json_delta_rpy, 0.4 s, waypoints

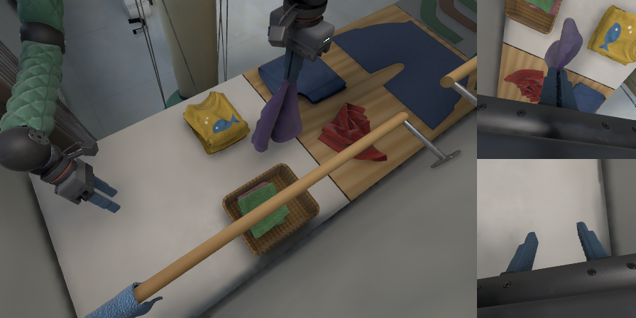R 858 -118 191, 27 52 -81, 73 43 53, 59. L 657 311 414, 10 8 -99, -76 -63 -13, 3. Base. Camera 1031 163 798, -42 6 -91, 4 100 5

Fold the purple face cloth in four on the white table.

{"right": {"position": {"x": -0.2, "y": 0.4, "z": 0.3}}, "left": {"position": {"x": 18.4, "y": -46.0, "z": 8.2}, "rotation": {"roll": 0.4, "pitch": -0.6, "yaw": -3.8}, "grip": 0.02}}
